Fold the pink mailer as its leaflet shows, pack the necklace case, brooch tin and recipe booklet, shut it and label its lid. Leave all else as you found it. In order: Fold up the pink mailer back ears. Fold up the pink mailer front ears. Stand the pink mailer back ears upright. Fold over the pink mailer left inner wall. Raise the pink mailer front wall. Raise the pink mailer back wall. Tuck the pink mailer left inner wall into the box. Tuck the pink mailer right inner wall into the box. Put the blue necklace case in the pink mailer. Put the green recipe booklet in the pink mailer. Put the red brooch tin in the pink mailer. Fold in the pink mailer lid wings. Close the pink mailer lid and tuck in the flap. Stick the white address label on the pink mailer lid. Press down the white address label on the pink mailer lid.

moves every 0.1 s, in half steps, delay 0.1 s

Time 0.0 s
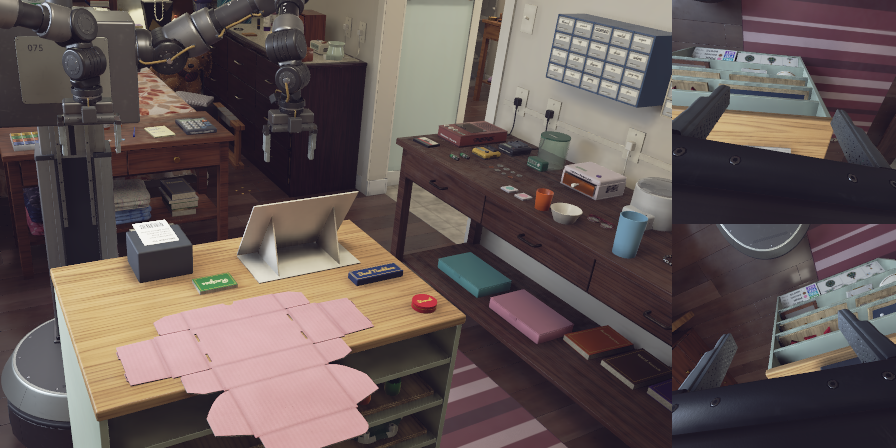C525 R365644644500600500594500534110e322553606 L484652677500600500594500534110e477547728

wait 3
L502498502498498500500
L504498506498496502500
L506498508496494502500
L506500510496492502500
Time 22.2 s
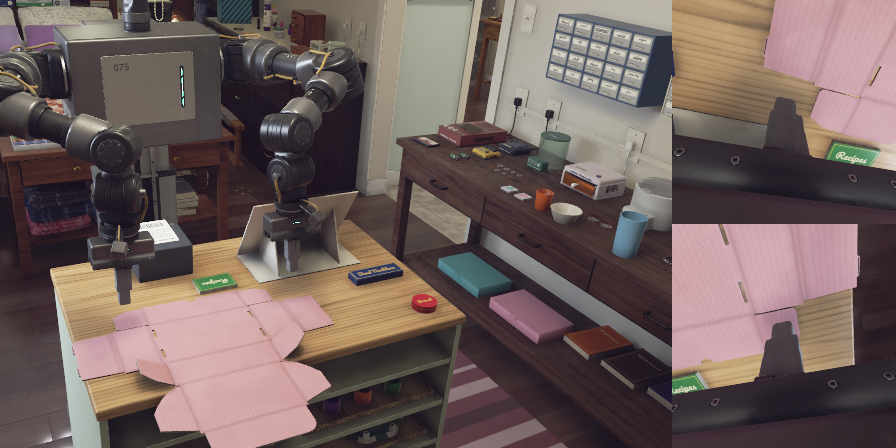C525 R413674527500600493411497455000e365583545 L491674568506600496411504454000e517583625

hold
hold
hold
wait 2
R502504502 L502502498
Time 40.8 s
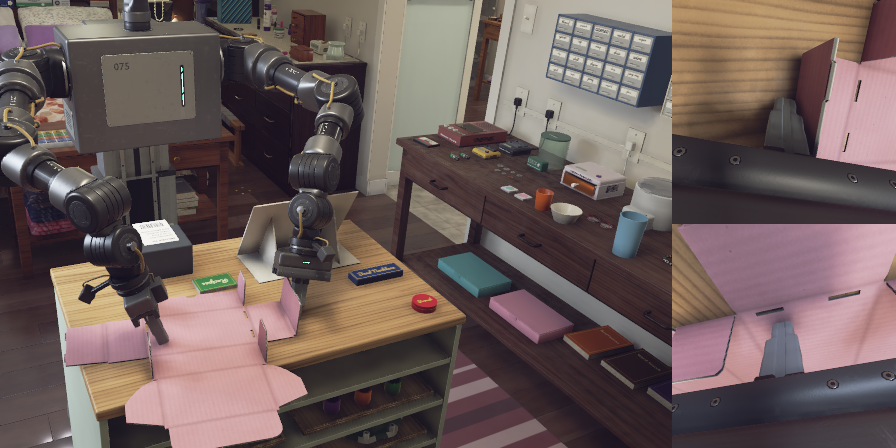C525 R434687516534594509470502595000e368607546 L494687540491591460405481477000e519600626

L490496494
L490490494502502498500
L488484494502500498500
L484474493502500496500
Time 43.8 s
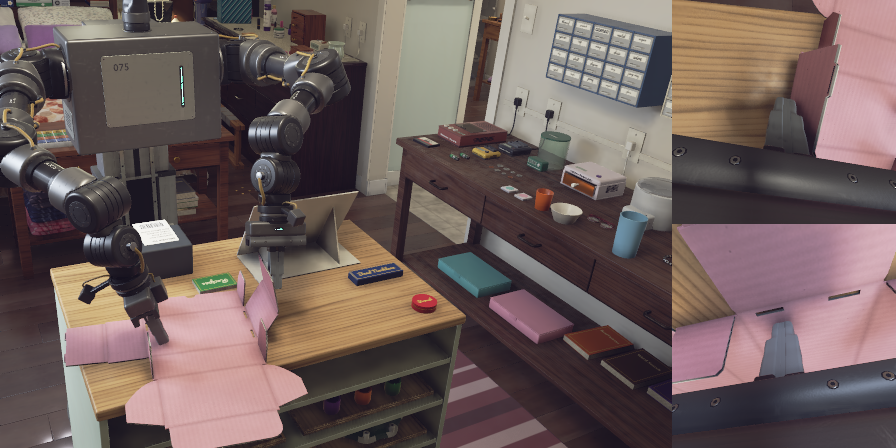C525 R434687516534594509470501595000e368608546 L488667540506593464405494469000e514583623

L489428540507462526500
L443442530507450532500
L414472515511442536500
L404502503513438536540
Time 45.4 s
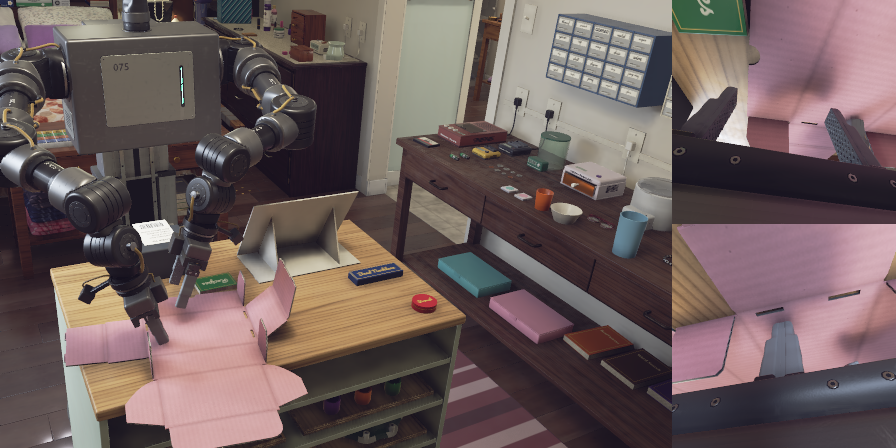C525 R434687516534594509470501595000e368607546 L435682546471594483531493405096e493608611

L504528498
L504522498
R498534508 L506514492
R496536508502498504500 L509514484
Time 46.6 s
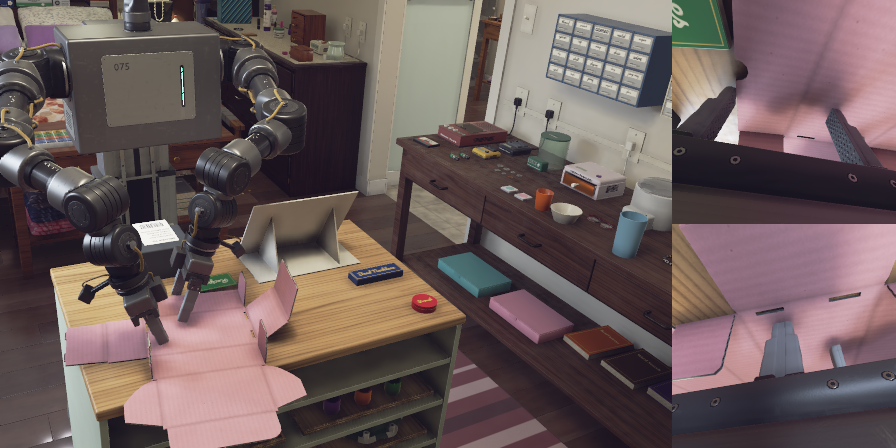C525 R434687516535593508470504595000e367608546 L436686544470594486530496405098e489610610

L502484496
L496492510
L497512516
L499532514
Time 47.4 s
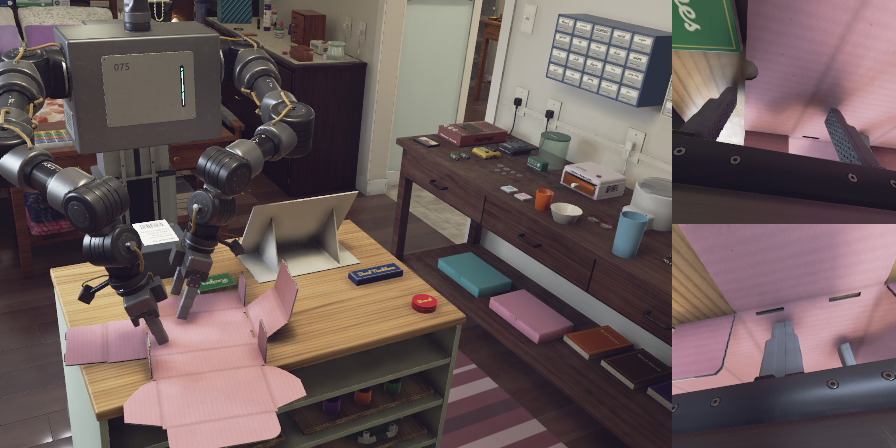C525 R434687516535593508469503595000e367608546 L435687546470594484531494405096e491612611

L511508476
L511500478
L509492482
L509482482
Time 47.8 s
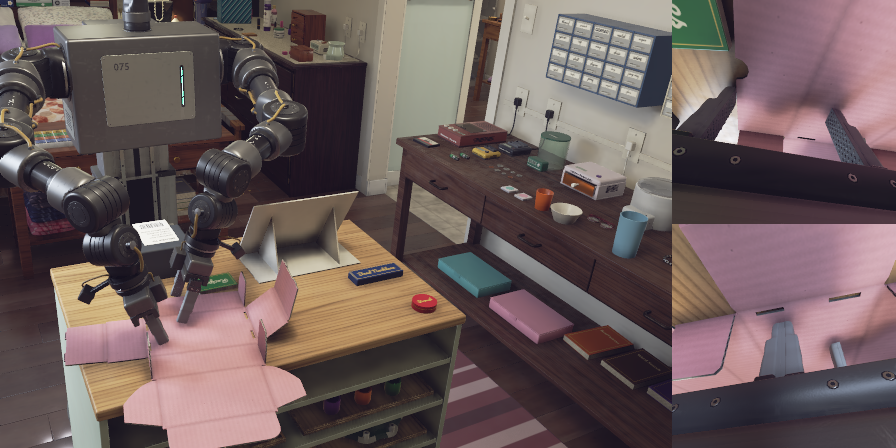C525 R434687516535593508469503595000e367608546 L435687544470594486530496405098e489611610

L509476480
L509472478
L511470472
R494538510 L511470470
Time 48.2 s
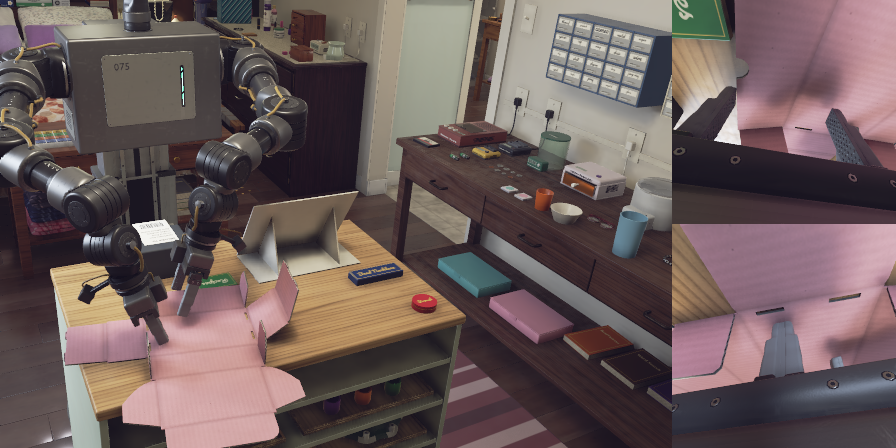C525 R434687516535593508470504595000e367608546 L436682543470594486530495405098e489607610

R496536510 L513478466
R496536508 L515486463
R496534508 L517492461
R496534506 L517498459496498498500
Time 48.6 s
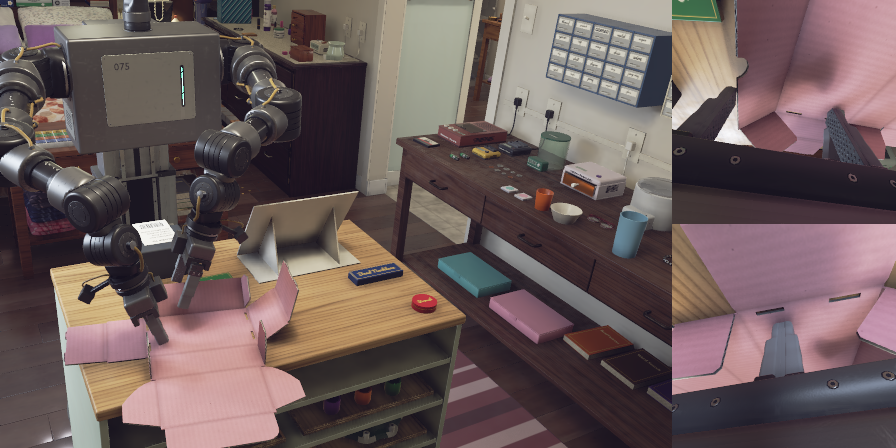C525 R434687516535594508469503595000e368608546 L437674539469594487530496405098e483601607

L517506463e389482474
L517510467e399488482
L515514473e413496487
L513522480e424504489
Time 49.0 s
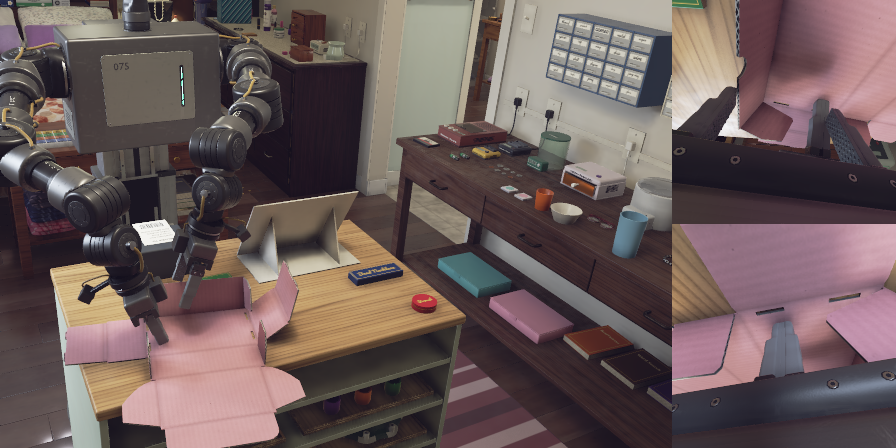C525 R434687516535593508469503595000e368608546 L439671533469594488530498405097e472597605

L510540488496498498500e422516491
L510562492500500498500e424526493
L510580492498500496500e438538496
L509592486494500494500e454544500
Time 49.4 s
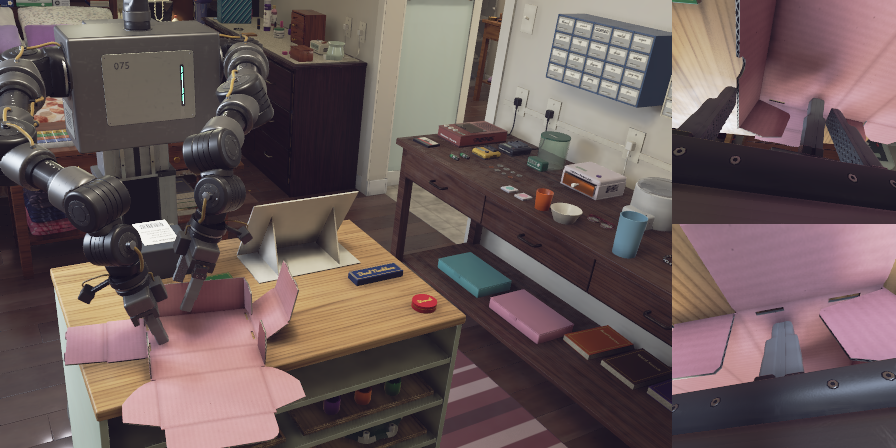C525 R434687516534594508469503595000e368608546 L440672533467594491531502405097e468596604

L506558490496498500500e460528497
L508538502498500500500e458520498
L506528508e454520498
L506524506e452520496
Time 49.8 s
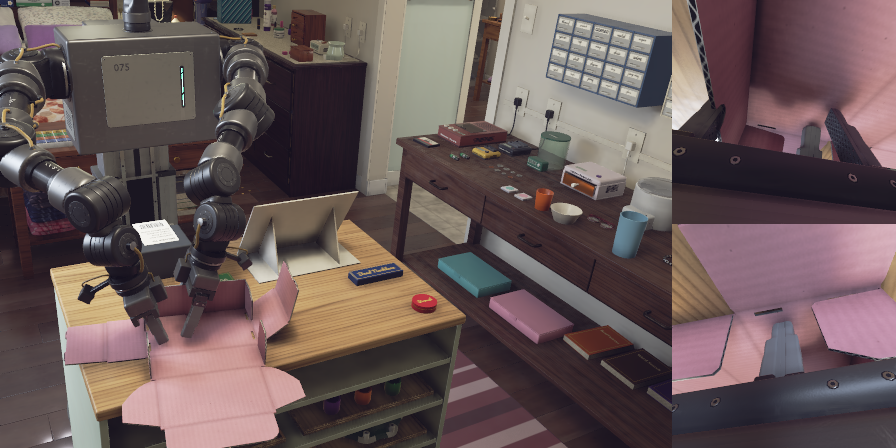C525 R434687516534594509469502595000e368608546 L440686530468594491530501405096e468602604

L506524508e454522500
R498530502 L506524512e452524498
R500518498 L506530514e448530498
R500504496 L505536516e446532498
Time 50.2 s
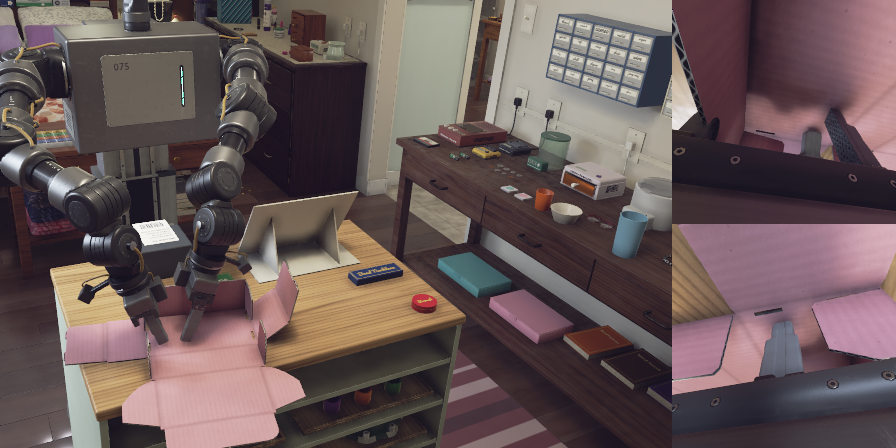C525 R434687516534594509469502595000e369608546 L440687530469594488530498405095e470602605

R502492494 L505536518e442536500
R504484494 Le440536498
R504490496
hold
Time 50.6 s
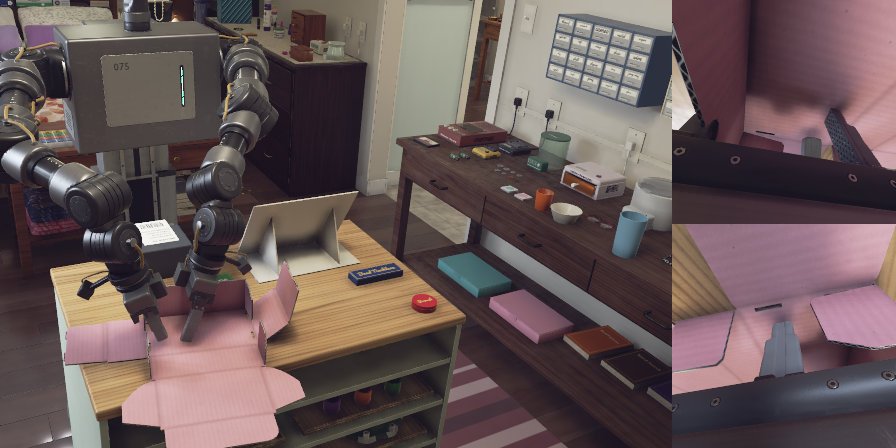C525 R434684516533594510469501595000e369606546 L440687530469594488531498405096e470602605

R504506494 L505536518
hold
hold
hold
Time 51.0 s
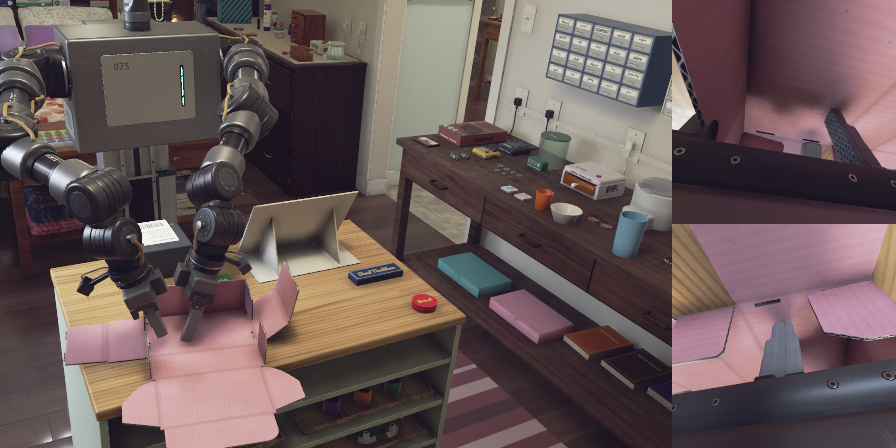C525 R434683516533594510469501595000e369605546 L440687530469594488531498405096e470602605

hold
R504512492
R504514488
hold
R506510492
hold
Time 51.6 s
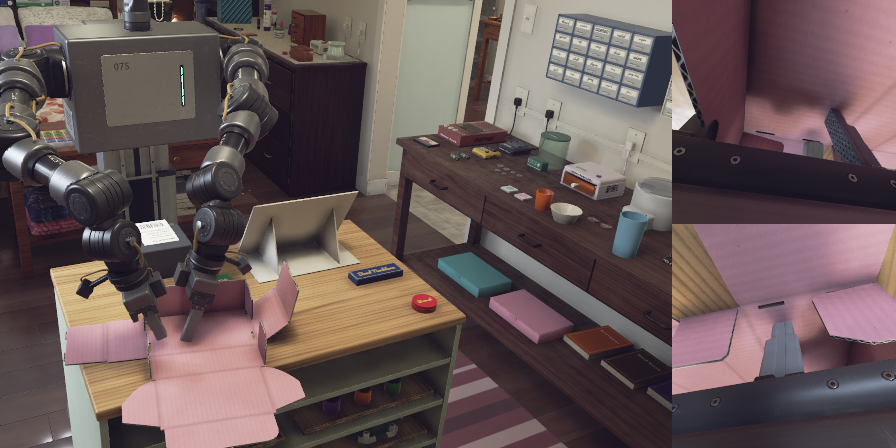C525 R434684515533594510469501595000e370605546 L440687530469594488531498405096e470602605

hold
hold
R502500494500500502500
R498488492496500504540
R492470486490502508540
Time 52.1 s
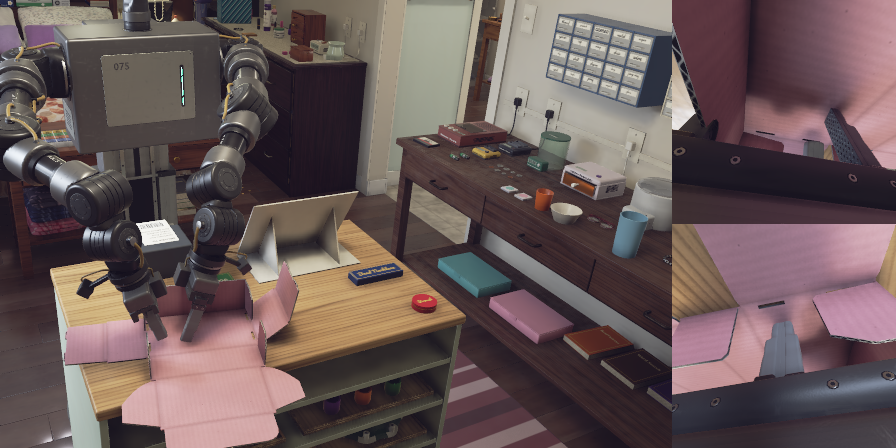C525 R434683515532594509469501595000e369604546 L440687530469594488531498405096e470602604

R485458477485504515540
R484454451477506521540
R487462428471508525540e506444500
R503486418473506523533
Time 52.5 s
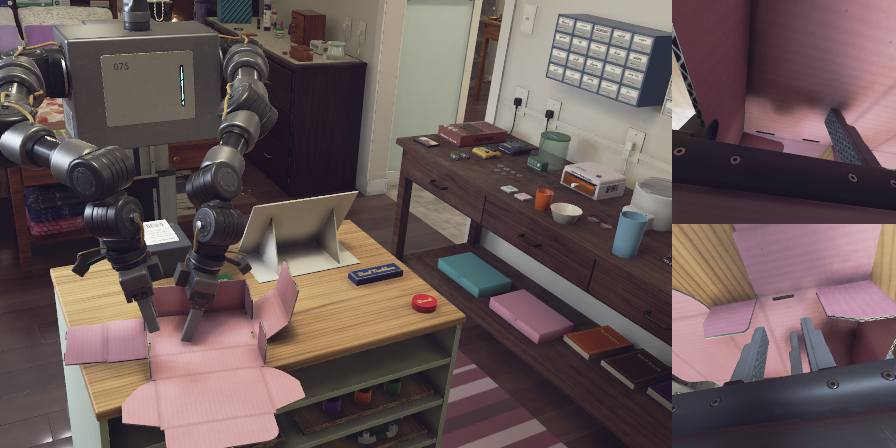C525 R430673509522598495471511595050e373594547 L440687530469594488531497405096e470602605

R515514421481506517500
R518542445488504510500
R511558470
R505560486
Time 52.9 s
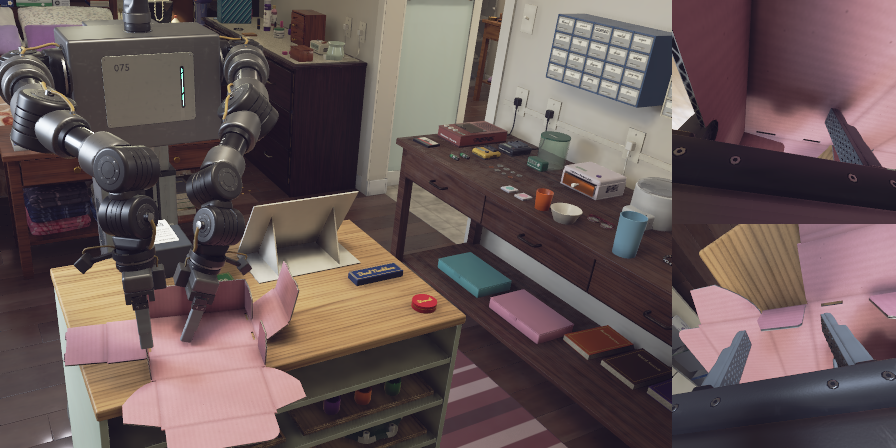C525 R431674498512598483473520594076e385595552 L440687530469594488531498405096e470602604

R504552490498500500491
R504534494
R504516496500500500488
R504506498
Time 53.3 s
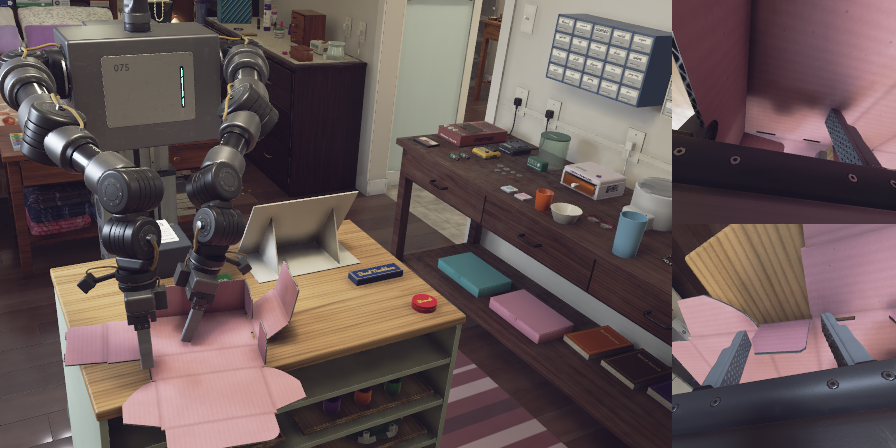C525 R431683497511598481473521594076e386600553 L440687530469594488531498405096e470602604

R504502500504500502500
R500498510508500504500
R501494518510500504500
R499488522512498504500
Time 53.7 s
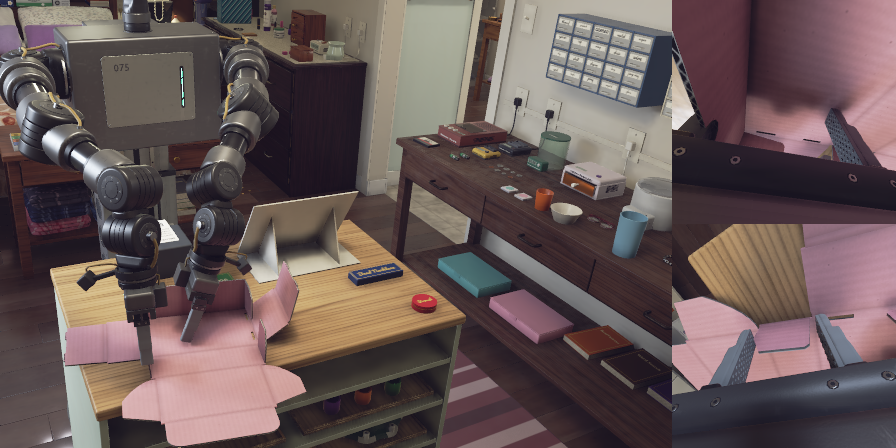C525 R431680498511598482473520594066e386598552 L440687530469594488531498405096e470602605

R497488526514498503500
R495488532516498505500
R493488536518500505500e461480481
R493492540520500505500e459478481 Le438536498
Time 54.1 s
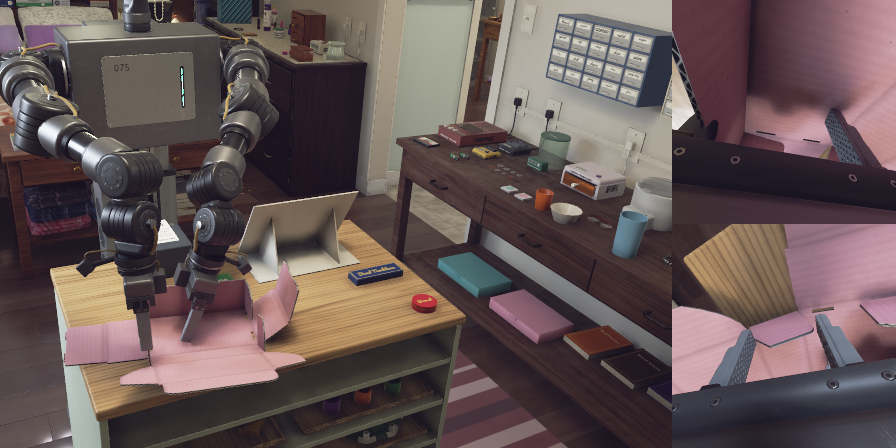C525 R430675502510599487473515595066e385595552 L440687530469594488530498405096e470602605

R491498540518498505500e457480482
R491506540518498507500e455486482 Le442536498
R493510538518500507500e459486481
R493516536518500505500e455496480
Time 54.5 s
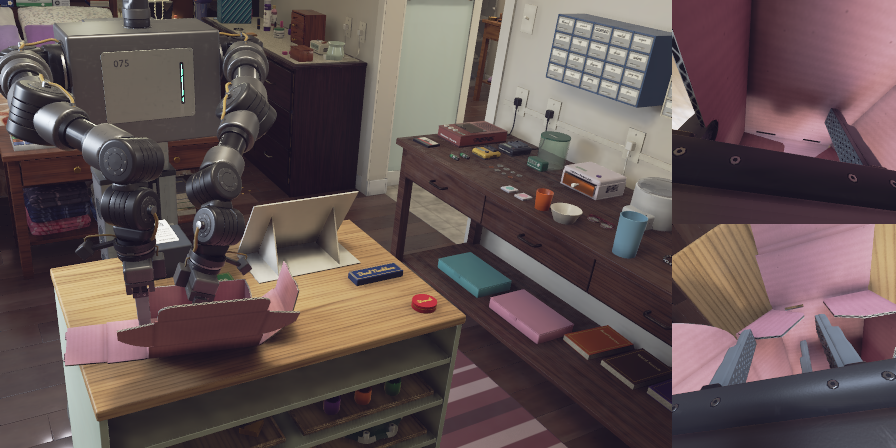C525 R428671510507600497472504596065e383588551 L440687530469594488530498405096e470602604

R493520532516500505500e457502482
R493524526e453504482
R495526520e449502480
R498526512e451502480
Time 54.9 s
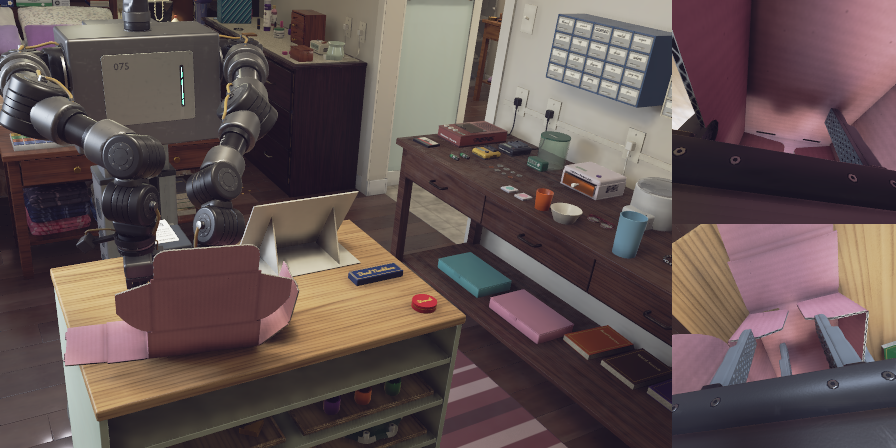C525 R426671516505600503473498596064e381587550 L440687530469594488530498405096e470602604

R500524506e459502483
R502524504504500502500e459508483
R502524502500498500500
R502526504498498500500
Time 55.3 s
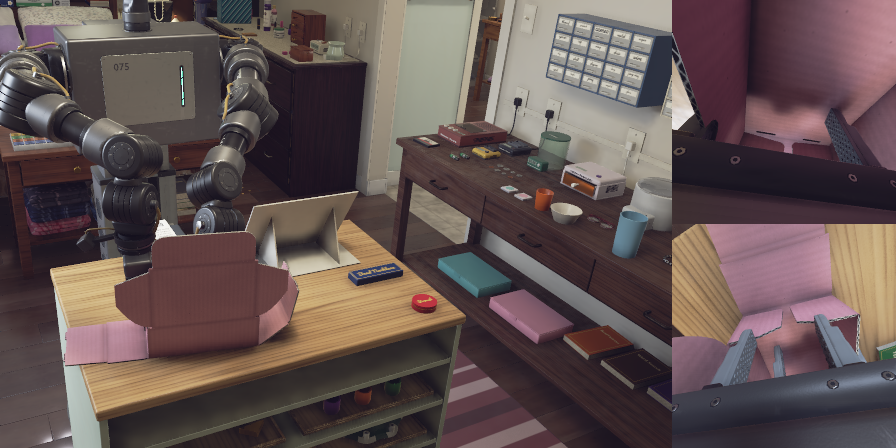C525 R425672518505600503473499596064e378585549 L440687530469594488530498405096e470602604

R504528504498500500500
R506530504498500502500
R510530506500500502504
R512530508 L507528516508502500500
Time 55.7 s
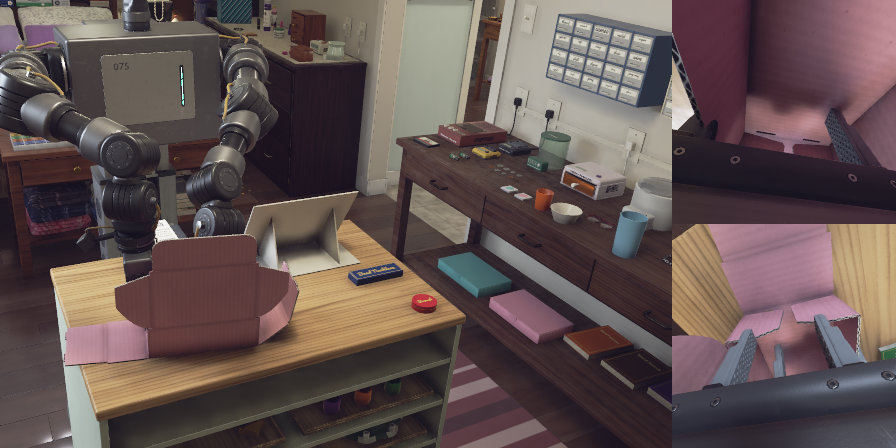C525 R426672518506600500472502596063e377585549 L440687530469594488530498405096e470602604

R510532508 L508518514508506500500e436524496
R506532506 L509508516506506502500e452510496
L507496520
L507482522
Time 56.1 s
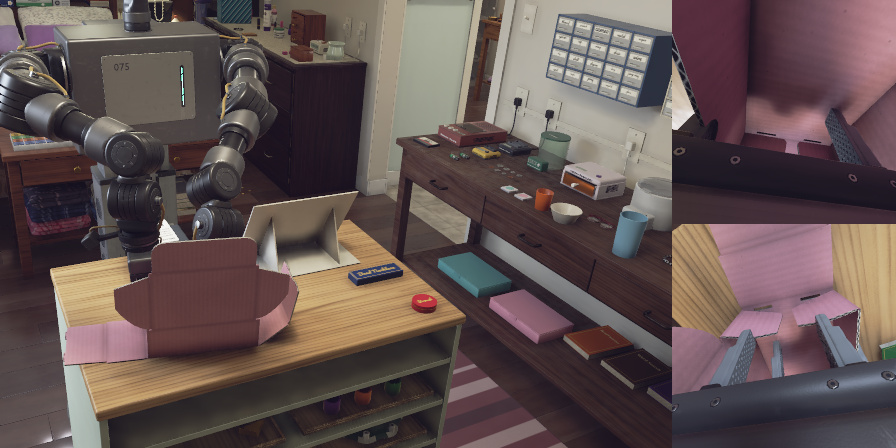C525 R427672519506600500473502596066e378585549 L440687530469594489528498404096e470601604

L505468520
L504452514
L508436510502502500460
L520416509498506498460
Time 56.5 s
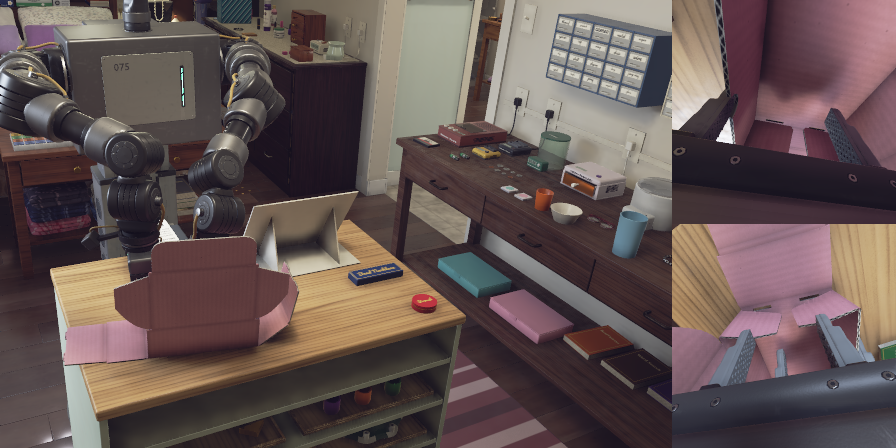C525 R427672519506600501473501596067e378585549 L440678532468594490527499404096e475591605

L536406513494514496460
L573422515486532491460
L605446520478548487460
L623462522473558483460e537456523
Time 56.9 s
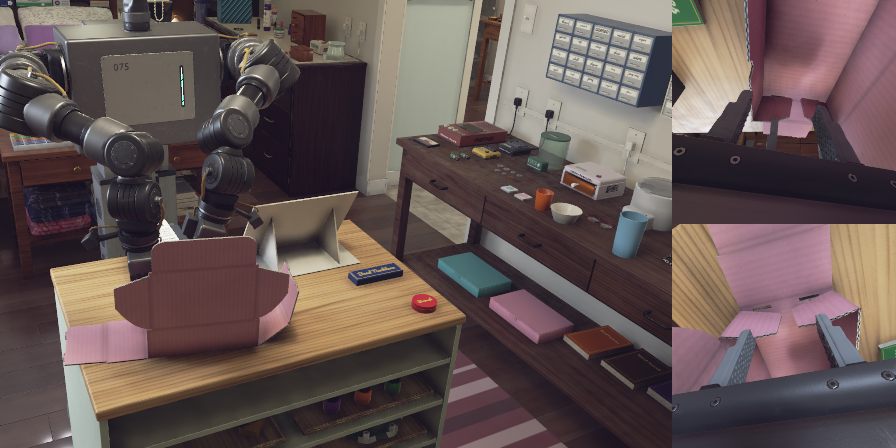C525 R427672519506600501473501596066e378585549 L449660534471595487511490401051e487574611

L627466521471560481460e539464525
L617478520471562479470e531474521
L607490516473564475500e521484515
L597502513475564473500e514496509
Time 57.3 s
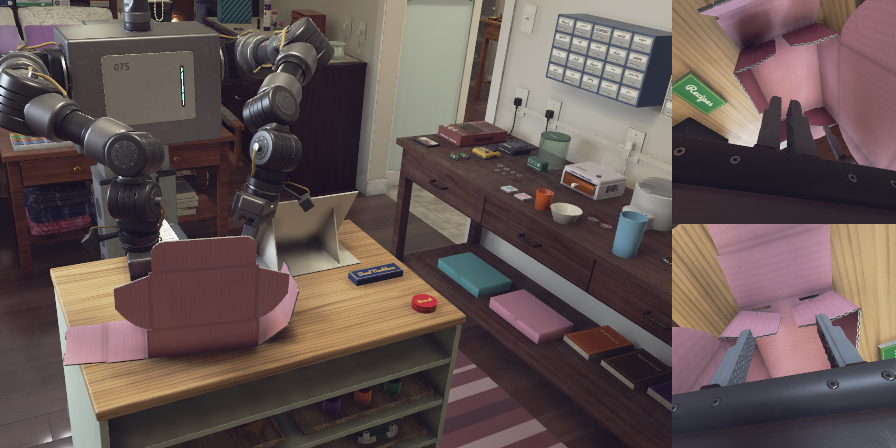C525 R427672519506600501473501596067e378585549 L473653539477595478467471410000e503568620

L592506511475564471500e514498509
L591508513475564469500e516500511
L586512511475564469500e514502509
L572534503477562471500e508518500
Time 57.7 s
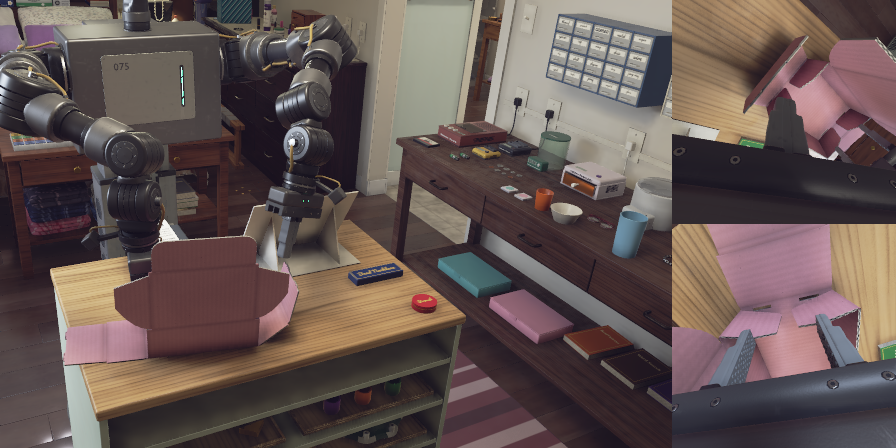C525 R427672519506600501473501596066e378585549 L490652541485594470430469436000e512569626

L556560494479556475500e502538488
L530578487485540481500e485552471
L511580484492526486500
L500566486496516490500
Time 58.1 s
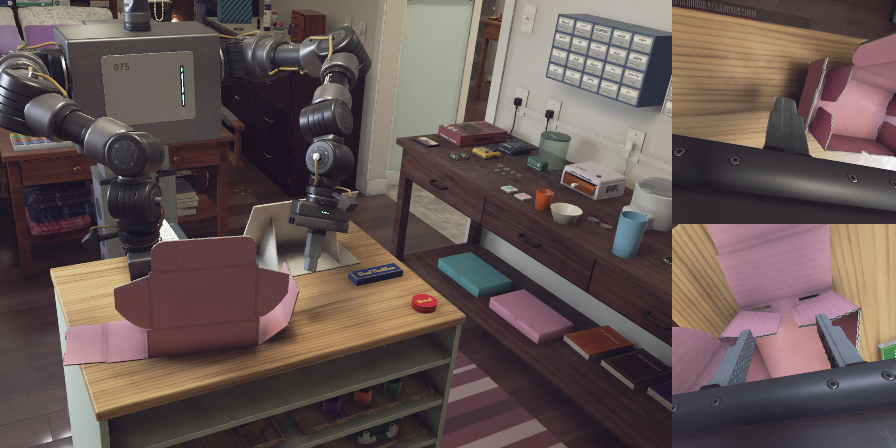C525 R427672519506600501473501596067e378585549 L501664541489592462406478474000e520579629

L500542488496508494500
L502522492
hold
hold
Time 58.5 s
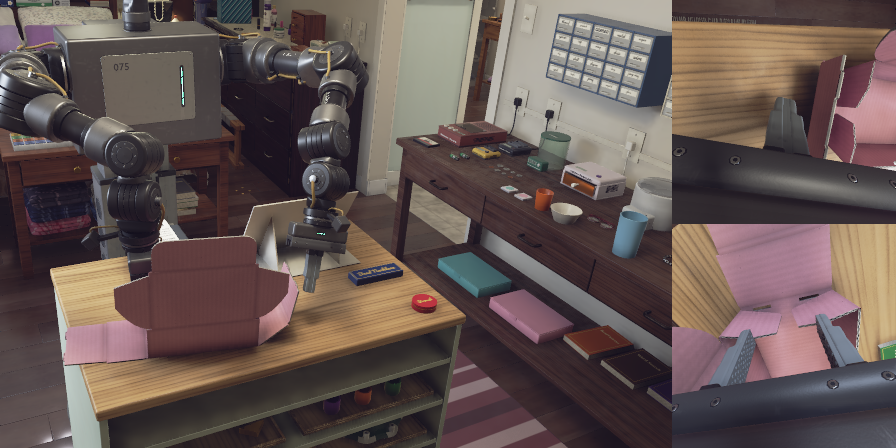C525 R427672519506600501473501596066e378585549 L501670539490591460404481480000e519582627

L502506498
hold
R502530502500498502487 L502514498
L502526496
L500542494502502500500e465528467
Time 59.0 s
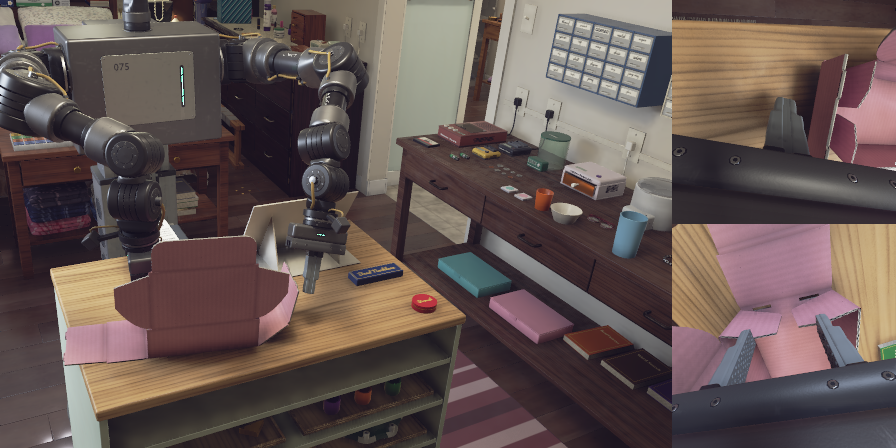C525 R427672519506600501472501596065e378585549 L500672540490591460404481480000e519583627

R500528500 L496554492e461540463
L484548493
R500526502 L472528489
L466510487502498498500
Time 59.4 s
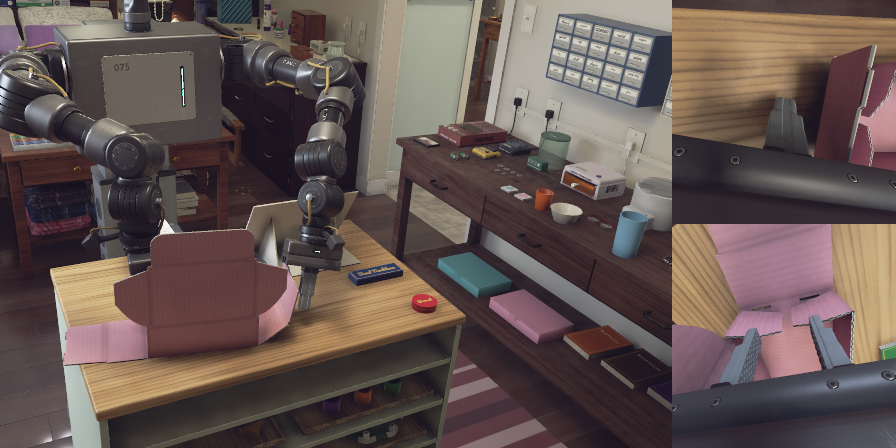C525 R427672519506600500472501596053e378585549 L497680538490591461404481481000e517591624

L464506487504496490500
L466498489503494486500
L470484489504494488500
L474472491504496490500
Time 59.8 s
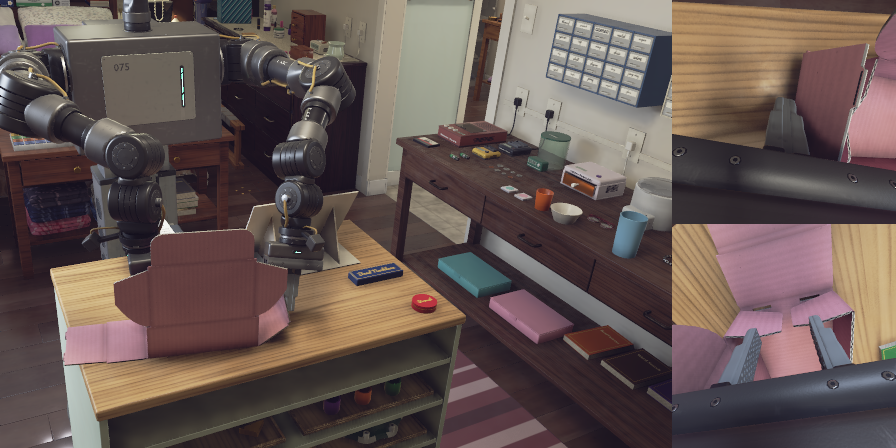C525 R427672519506600500472501596053e378585549 L490678536498593462403489477000e510588620

L470470489504498492500
L468468487502498492516
L467462485500496490500
L467468483496496490538
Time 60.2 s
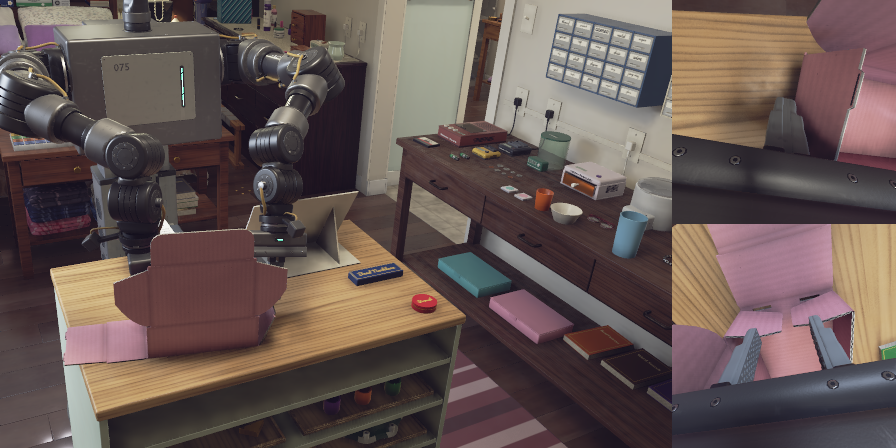C525 R427672519506600500472501596053e378585549 L483670534505593463403495475000e503582616

L465478475488498492500
L469496471482500495540
L473508469480500495540
L481516475484500497537
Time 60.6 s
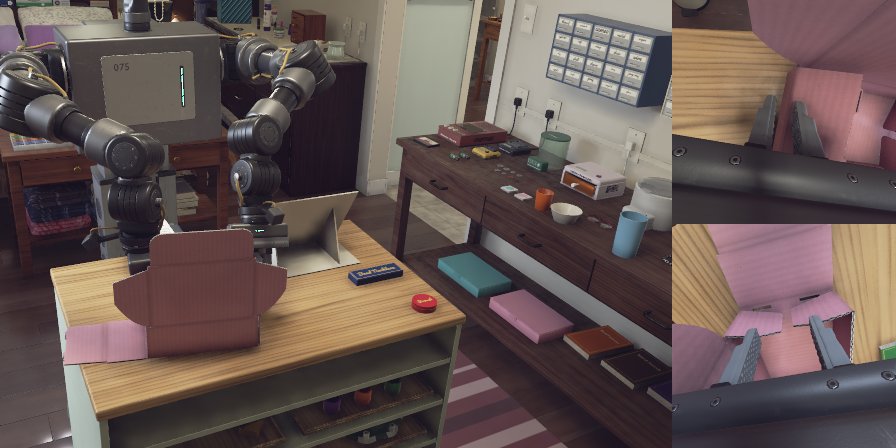C525 R427672519506600500472501596053e378585549 L477667529510589455403497474026e500580615

hold
L500510494
L504506498498502500500
hold
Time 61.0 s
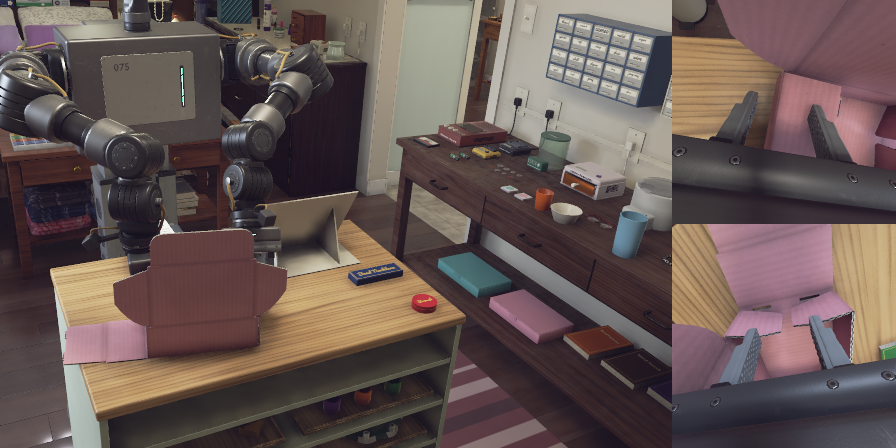C525 R427672519506600500472501596053e378585549 L474668527511586450403497474056e499582614

L504508500500500500500
hold
L502510498
L496518492498504504500
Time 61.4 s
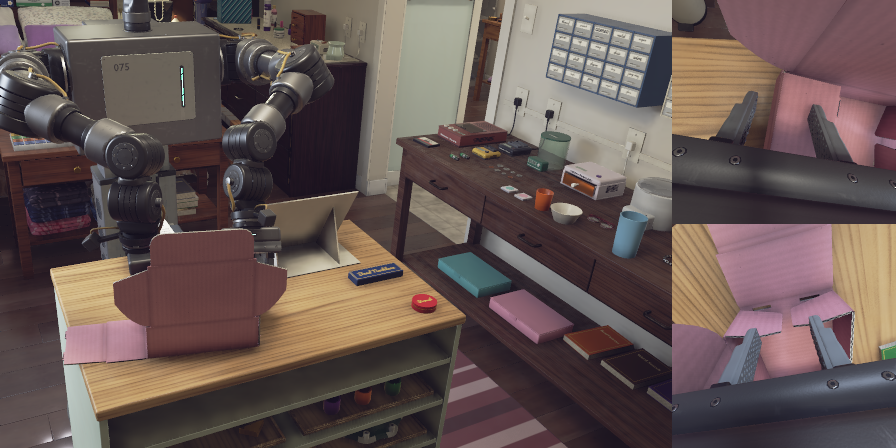C525 R427672519506600500472501596053e378585549 L474668527511586449403497474056e499582614

L489528484494506506497
L491534484496502500500
L496536490500496494492
L500538494502494490500
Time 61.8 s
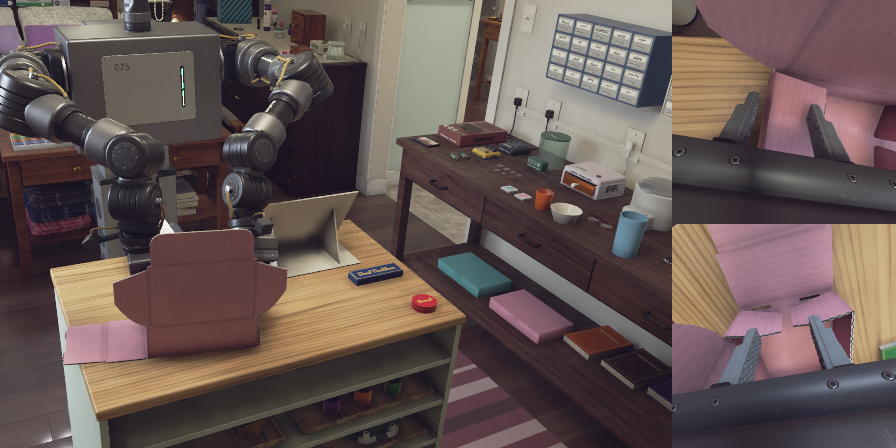C525 R427672519506600500472501596053e378585549 L472673524509584447403496476045e497586613

R500526502502500502493 L508542498502494490494
L512542498
L516540497500498498491
L520528499
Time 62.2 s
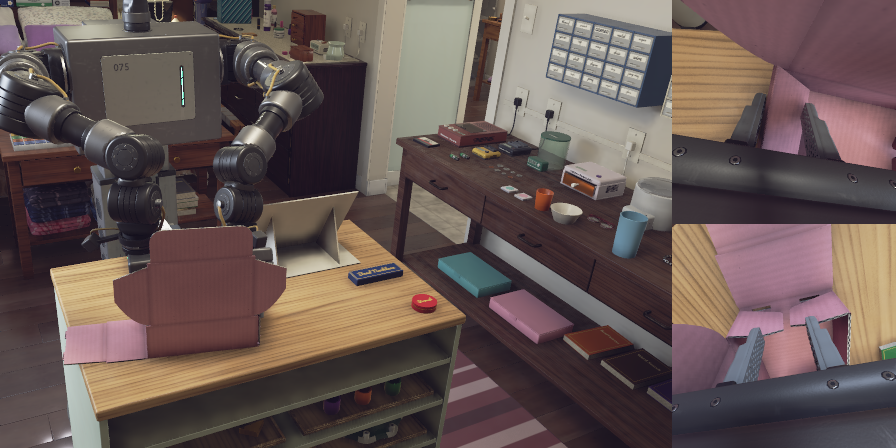C525 R427673519506600501473501596046e378586549 L473679524515584448404500473033e494590611

L516520503500500500486
L516512503
L514510501500500500490
L512510502500500498490
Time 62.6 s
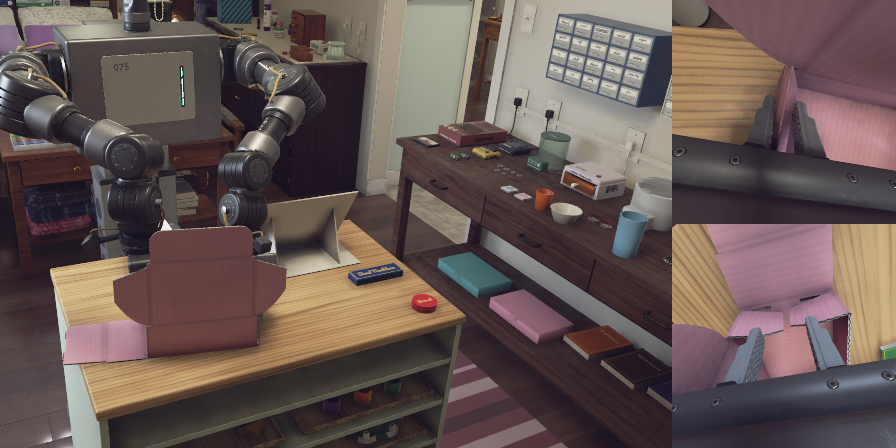C525 R427673519506600500473501596046e378586549 L475681524514584448404499473017e495592611

L510512502500500498492
L508518502
L506526500
L506532500
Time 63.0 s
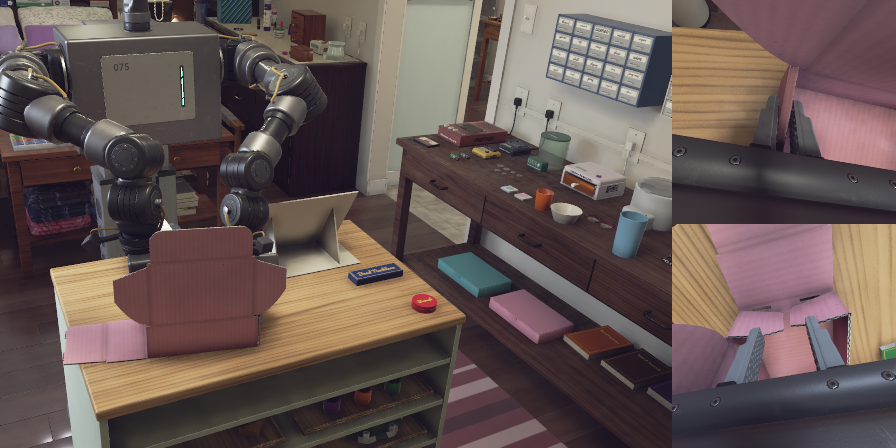C525 R427673519506600500473502596046e378586549 L475681525515583447404500473012e496593612

L506538500
L504544500504500500500
L504546500504500500497
L504546500504502500497
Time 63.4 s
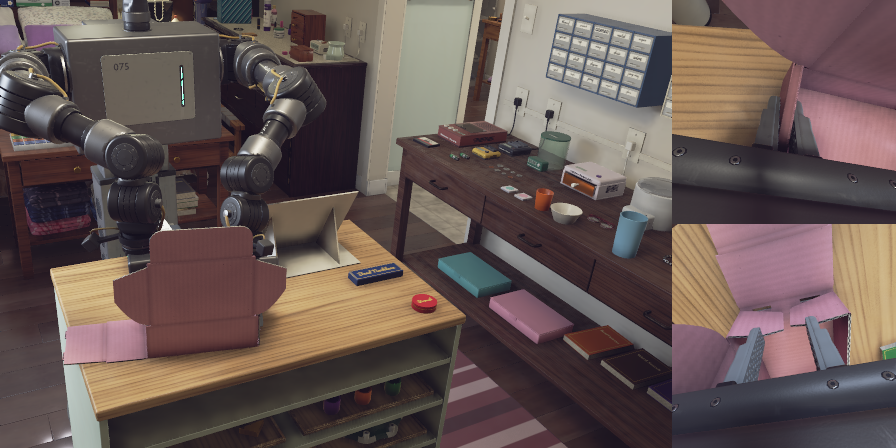C525 R427673519506600500473502596045e378586549 L476683525515583447404500472011e496594612

R502522502502498502500 L504550500
L504552500
L504552500
hold
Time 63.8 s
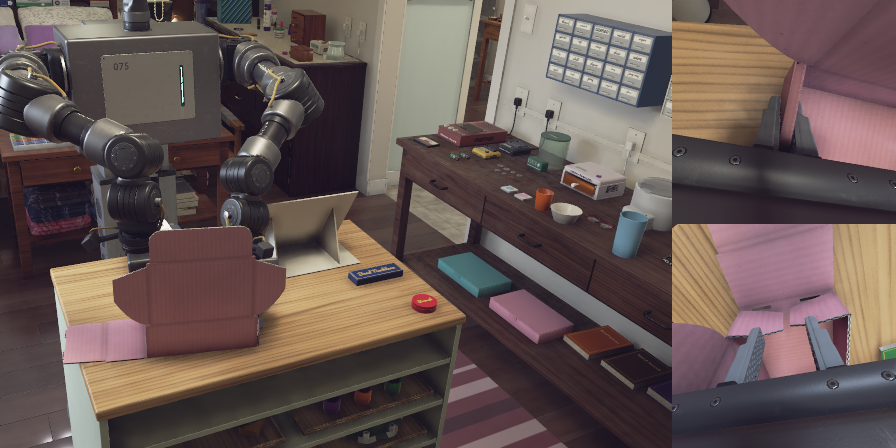C525 R427673520506600500473502596045e378586549 L476684525515584448404500472010e495595611

hold
hold
hold
hold
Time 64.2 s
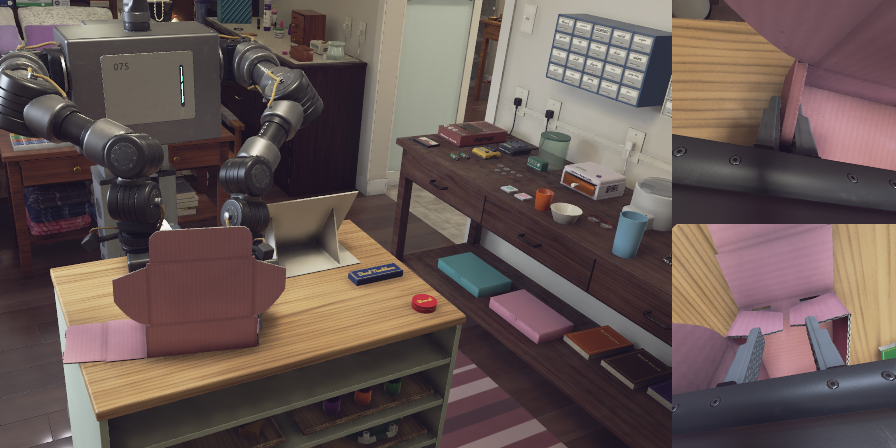C525 R427673520506600500473502596045e377586549 L476684525515585450404500473009e494595611

hold
L504546496
L506548496494504498500e461538485
L506550496e466544487
